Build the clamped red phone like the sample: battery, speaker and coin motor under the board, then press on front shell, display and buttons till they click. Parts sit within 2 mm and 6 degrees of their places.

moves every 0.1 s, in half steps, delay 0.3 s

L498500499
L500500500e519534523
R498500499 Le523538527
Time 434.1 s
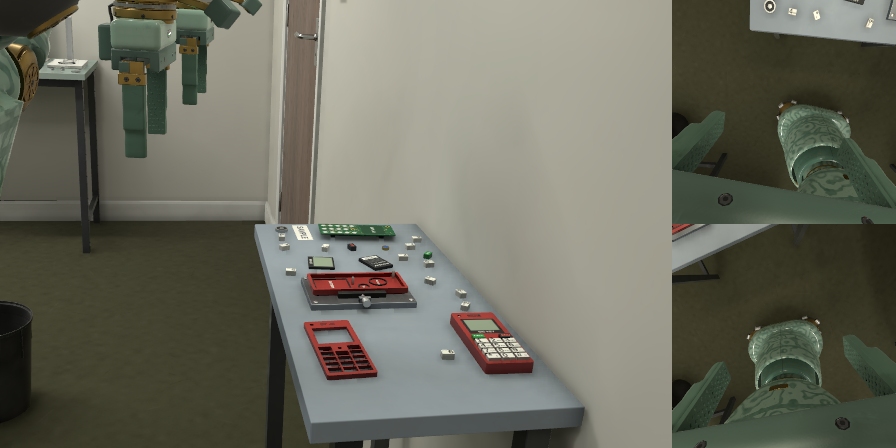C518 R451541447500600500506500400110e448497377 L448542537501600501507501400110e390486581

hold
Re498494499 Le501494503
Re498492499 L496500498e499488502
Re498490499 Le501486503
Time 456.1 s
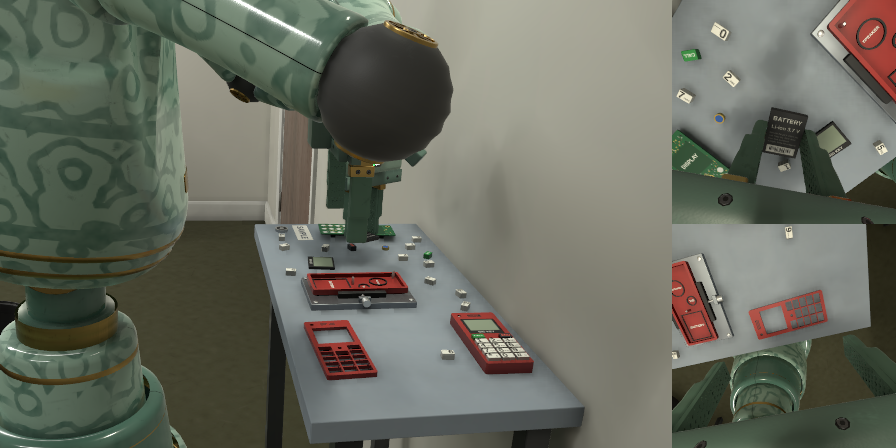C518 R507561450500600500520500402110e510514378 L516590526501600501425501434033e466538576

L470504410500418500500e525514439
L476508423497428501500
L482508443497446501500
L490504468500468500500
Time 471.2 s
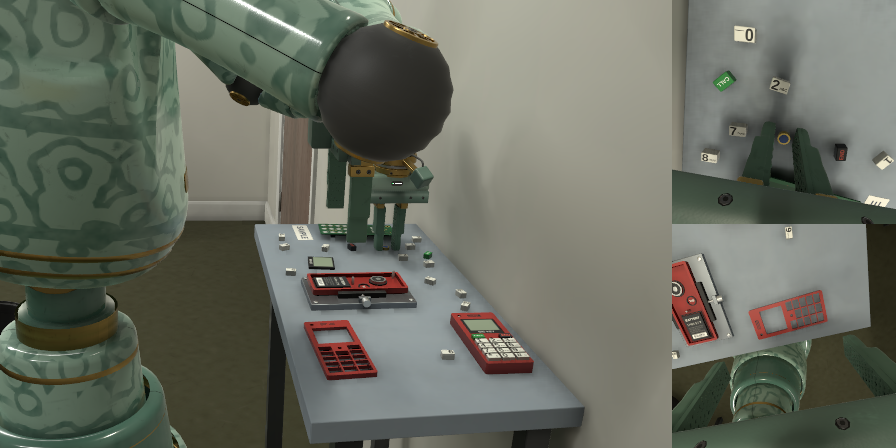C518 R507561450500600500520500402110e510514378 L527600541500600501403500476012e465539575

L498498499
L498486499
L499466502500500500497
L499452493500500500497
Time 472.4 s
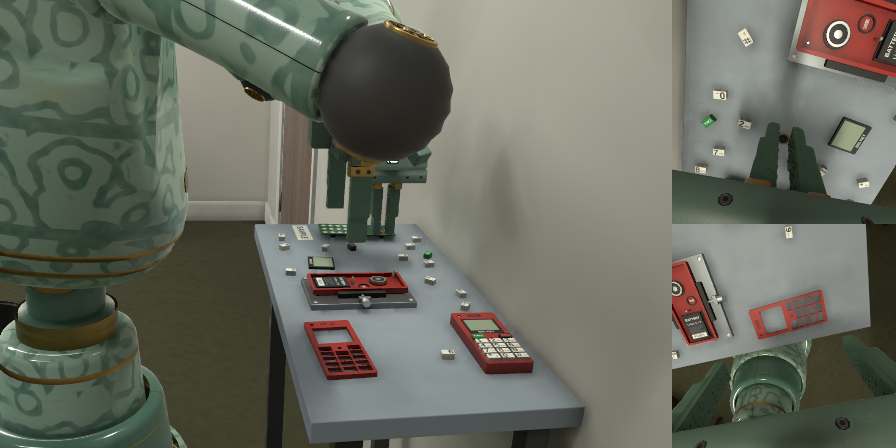C518 R507561450500600500520500402110e510514378 L523587519500600501403500477011e472536571

L484508424498500499497
L488506456498500499497
L494504482500500500497
L499500497500502500497
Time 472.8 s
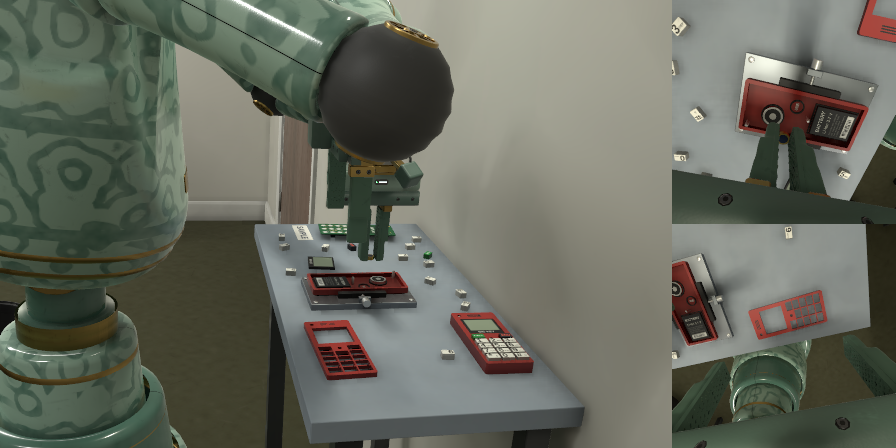C518 R507561450500600500520500402110e510514378 L518589495500600502402500478011e478539555

L500498500498500499497
L499498502498500499497
L499500502500500500497
L500500500500500500504
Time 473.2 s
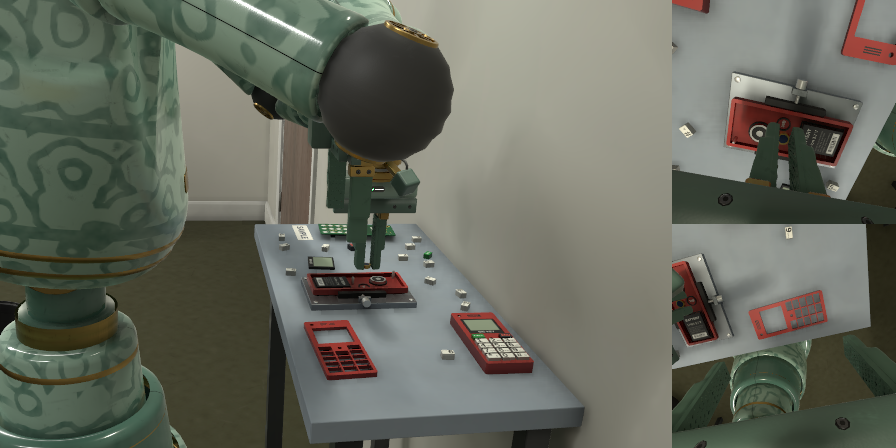C518 R507561450500600500520500402110e510514378 L517589491500600502402500478011e479540550

hold
hold
L499518502
L499538502
L498532499500500500500
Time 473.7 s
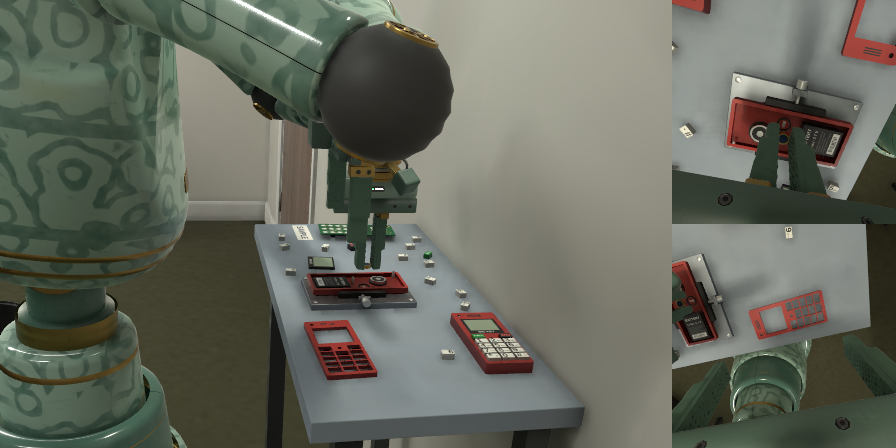C518 R507561450500600500520500402110e510514378 L517590491500600501402500478011e479540551

L498516499
L500510500
L500508500
hold
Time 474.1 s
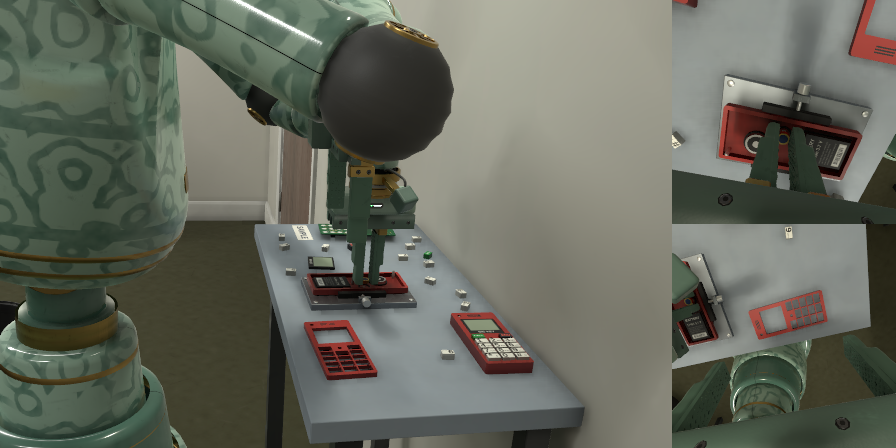C518 R507561450500600500520500402110e510514378 L517595491500600501402500478011e477542550

L500502500
hold
hold
L500500500500500500510
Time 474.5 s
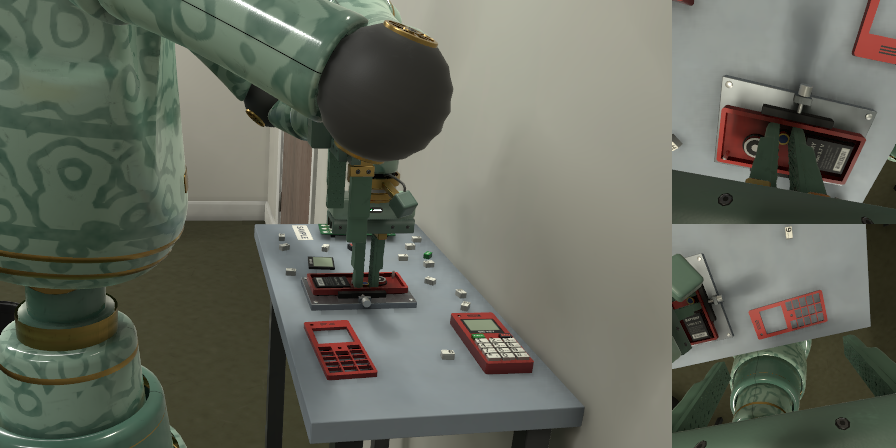C518 R507561450500600500520500402110e510514378 L517597491500600501402500478011e477543549

L500500500500500500504
hold
hold
hold
hold
